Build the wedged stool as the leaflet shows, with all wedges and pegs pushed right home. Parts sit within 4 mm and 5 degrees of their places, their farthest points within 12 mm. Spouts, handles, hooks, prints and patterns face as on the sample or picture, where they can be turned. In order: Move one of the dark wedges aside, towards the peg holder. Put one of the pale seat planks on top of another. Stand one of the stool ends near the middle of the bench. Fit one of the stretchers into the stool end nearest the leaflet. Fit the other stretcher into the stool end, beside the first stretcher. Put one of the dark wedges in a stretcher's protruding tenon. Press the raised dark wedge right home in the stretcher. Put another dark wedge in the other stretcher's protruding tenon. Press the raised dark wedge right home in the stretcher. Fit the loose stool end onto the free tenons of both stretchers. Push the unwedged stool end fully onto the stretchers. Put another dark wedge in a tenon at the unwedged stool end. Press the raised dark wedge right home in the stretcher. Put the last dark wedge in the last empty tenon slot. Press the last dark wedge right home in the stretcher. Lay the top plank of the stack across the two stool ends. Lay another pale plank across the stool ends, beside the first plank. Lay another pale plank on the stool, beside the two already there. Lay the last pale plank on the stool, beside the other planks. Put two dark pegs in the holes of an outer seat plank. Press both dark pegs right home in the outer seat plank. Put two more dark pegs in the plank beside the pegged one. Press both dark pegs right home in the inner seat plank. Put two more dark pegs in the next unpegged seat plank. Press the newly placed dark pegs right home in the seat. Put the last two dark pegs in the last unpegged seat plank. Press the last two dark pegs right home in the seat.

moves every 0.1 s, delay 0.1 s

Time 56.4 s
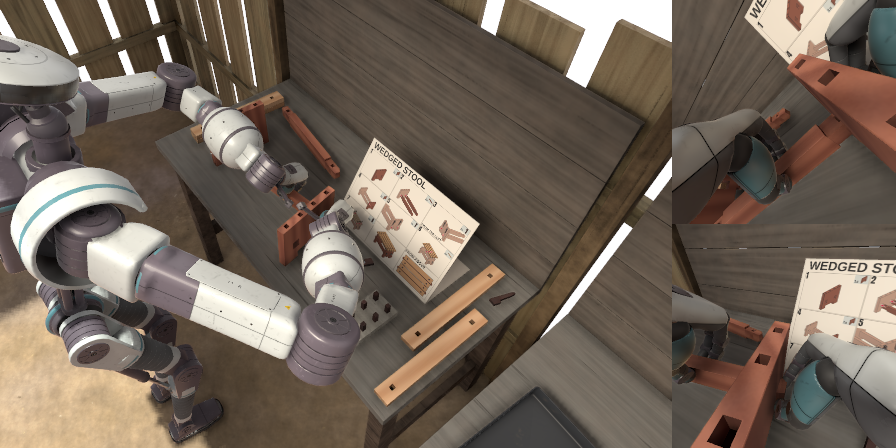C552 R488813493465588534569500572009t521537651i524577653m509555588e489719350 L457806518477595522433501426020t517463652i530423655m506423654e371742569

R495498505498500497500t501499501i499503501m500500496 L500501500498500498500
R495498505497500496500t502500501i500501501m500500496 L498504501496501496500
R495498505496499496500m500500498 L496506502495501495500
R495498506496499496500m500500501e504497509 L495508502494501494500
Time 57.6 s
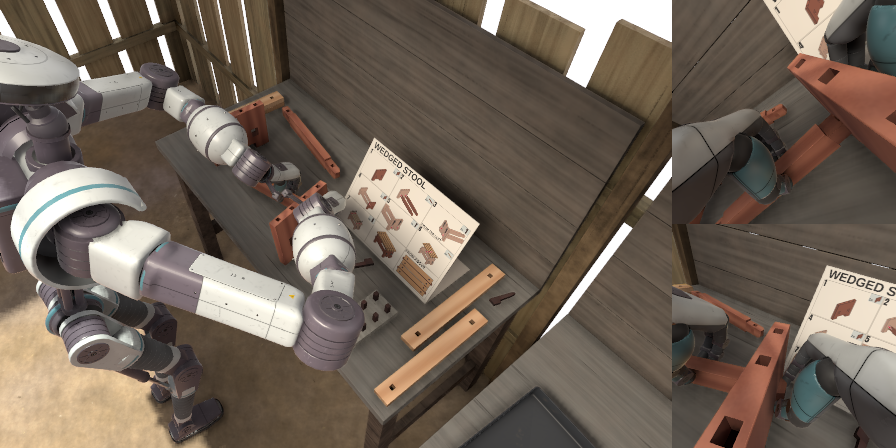C552 R485811495479595521569499572011t520536653i523579654m509554589e491719357 L454812521492599509433501426021t517464653i530422655m507422655e356747575

Rm500500501 Lt501500500i501500500
Lt501500500i500500499m500499500
Lt501502500i500498500m500497500
Lt502505500i500493500m500493500
Lt503509500i499489500m500491500
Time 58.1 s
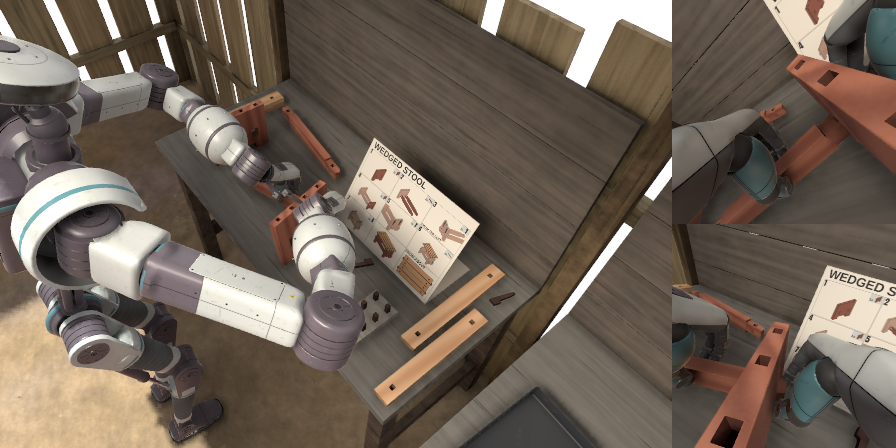C552 R485811495479595521569499572011t520536653i524579654m508554590e491719357 L454812521491599508433500426026t517466653i531420655m507420655e355747575

Lt503506500i499492500
Lm499497500
Lm499499500
Rt501491500i499510500
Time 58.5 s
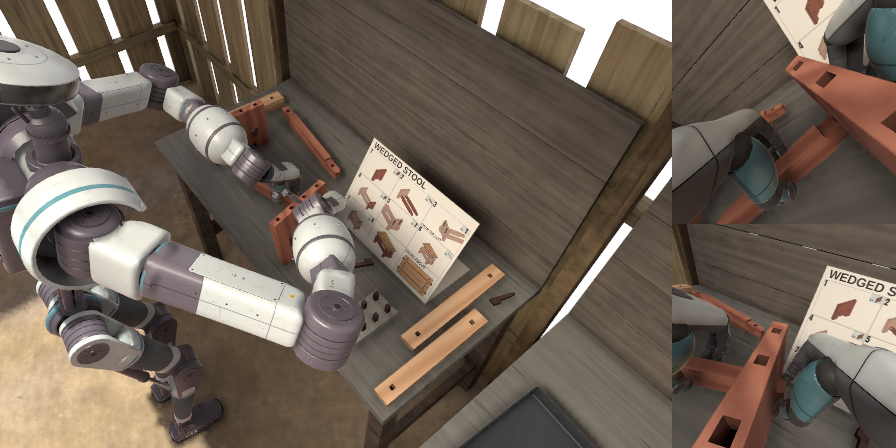C552 R485811496479595521569499572010t521536653i524579654m508554590e491719357 L454812521491599508433500426042t521473653i530410655m506411655e355747575

Rt501498500i499503500m500500503
Rt501495500i499504500
Rt501494500i499504500
Rt500493500i499506500
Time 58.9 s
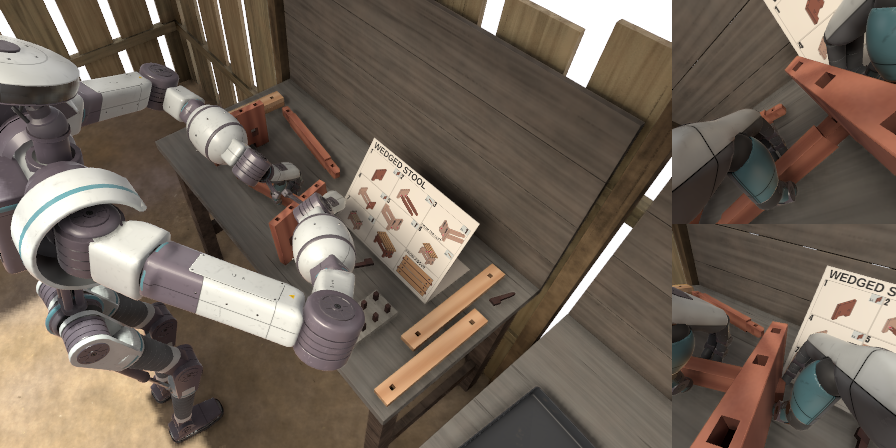C552 R485811496479595521569499572018t521531653i523585654m508554592e491719357 L454812521491599508433500426043t521474653i530410655m506411655e355747575

Rt500494500
hold
Rt500499500 L500496500
Rt500501500 L500491500
